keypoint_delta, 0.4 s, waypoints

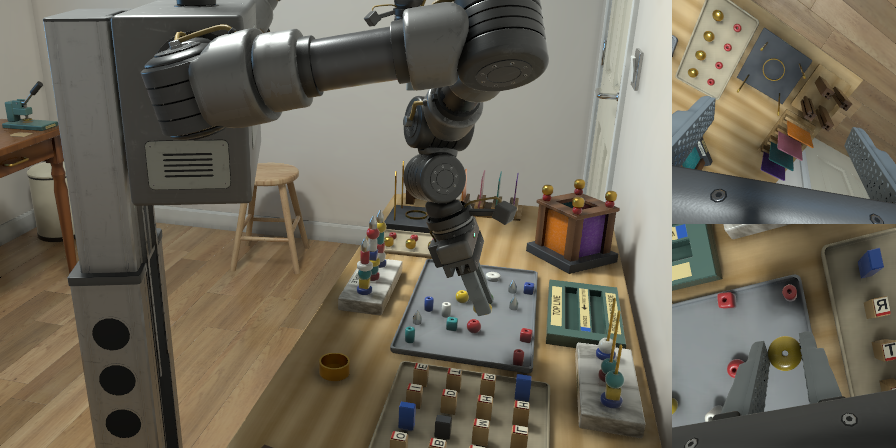R 223 494 943, 39 91 -12, -28 0 -96, 27. L 156 258 1538, 0 100 0, -6 0 100, 110. Camera 592, 0 36 93, 100 0 0

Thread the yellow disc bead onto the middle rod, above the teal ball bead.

R571457459499500496502500505 L499500501
